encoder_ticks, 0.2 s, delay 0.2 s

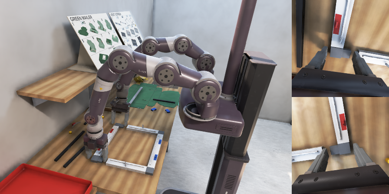R joints -15 56 27 72 37 25 71, 489 -15 28, 0 27 -96, 100 1 0, 70. L joints 12 70 -6 96 -2 20 81, 484 278 25, -1 1 -100, -100 -2 1, 70. Torso joints 839. Base. Camera 119 900 681, 21 -87 -44, -97 -25 4
1878,2688,2352,2865,2465,2337,2857,70,2179,2848,1980,3140,2029,2274,2969,70,839,0,0,2048

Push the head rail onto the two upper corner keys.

1878,2661,2349,2887,2453,2345,2871,70,2179,2820,1978,3157,2030,2287,2969,70,839,0,0,2048
